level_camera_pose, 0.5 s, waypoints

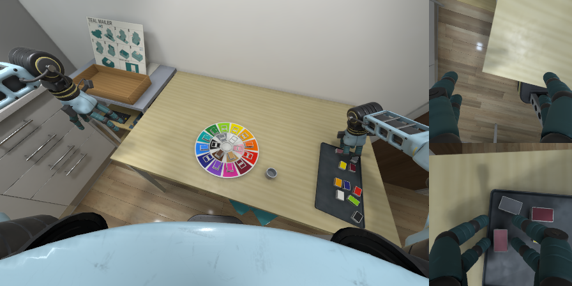R 608 571 314, 40 91 -15, -34 0 -94, 29, tips 19 -23 131, 19 23 131, -19 23 131, -19 -23 131. L -423 415 339, 0 100 0, 100 0 -5, 112, tips 19 66 131, 19 -66 131, -19 -66 131, -19 66 131. Base. Camera 610, 0 85 52, 100 0 0
R652643329540591485466500406029t500500500i500500500m500500500r500500500 L394604335500600500600500495112t500500500i500500500m500500500r500500500 B500500500

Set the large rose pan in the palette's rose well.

R652644327540591485466500406029
